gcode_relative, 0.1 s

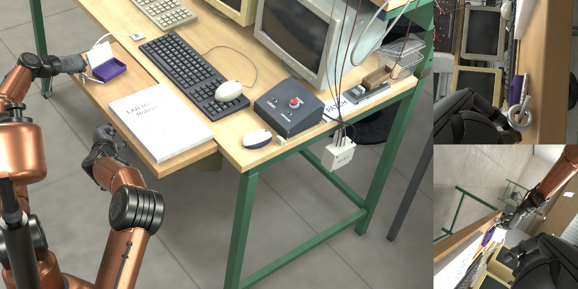R 397 343 107, 88 24 -42, -24 97 5, 35, tips 13 6 105, 13 72 105, 5 37 62, -8 34 55. L 494 741 24, 55 40 -73, -83 40 -40, 0, tips 12 -34 105, 14 -42 105, 5 -38 53, -8 -36 47. Camera -230 -808 1399, 46 54 -71, 80 -59 8

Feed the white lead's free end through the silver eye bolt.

T2 G91 G1 X-0.1 Y-0.8 Z0.3 A0.0 B0.1 C-0.3 S0.0
